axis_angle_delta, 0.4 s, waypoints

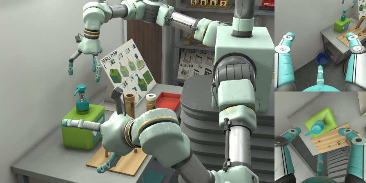R 599 -90 309, 16 3 -99, -90 -41 -16, 111, tips 0 -65 147, 54 31 147, -54 31 147. L 371 479 372, 73 -53 -42, -44 -84 31, 142, tips 0 82 147, 71 -41 147, -71 -41 147. Base. Camera 104 1199 813, 20 -90 -40, -98 -22 -1

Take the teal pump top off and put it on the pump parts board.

right position: 3.0 0.7 -2.2; rotation: -0.21 0.98 0.01 9.1; gripper: 8.2; thumb: 0.0 1.1 0.0; index: -1.5 -0.9 0.0; middle: 1.5 -0.9 0.0
left position: 0.0 0.0 0.0
base: 0.0 0.0 0.0
